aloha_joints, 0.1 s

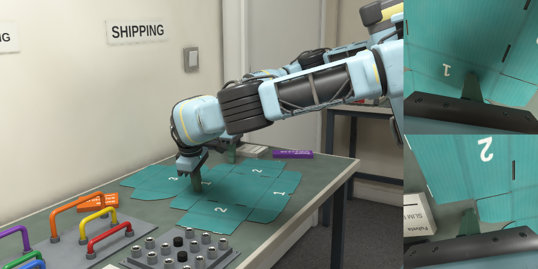R joints 96 26 -98 65 84 -72 41, 586 -208 812, 0 0 -100, 0 100 0, 0. L joints 94 14 -96 58 93 -63 41, 590 62 815, 1 -26 -97, 0 97 -26, 0. Torso joints 459. Base. Camera 103 1054 1265, 41 -87 -26, -91 -42 -4
[1.645, 0.246, -1.675, 1.005, 1.630, -1.101, 0.722, 0.00, 1.674, 0.461, -1.712, 1.139, 1.466, -1.253, 0.716, 0.00, 0.459, 0.000, 0.000, 0.000]

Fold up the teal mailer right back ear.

[1.639, 0.239, -1.676, 0.991, 1.632, -1.099, 0.714, 0.00, 1.672, 0.441, -1.707, 1.134, 1.466, -1.252, 0.725, 0.00, 0.458, 0.000, 0.000, 0.001]
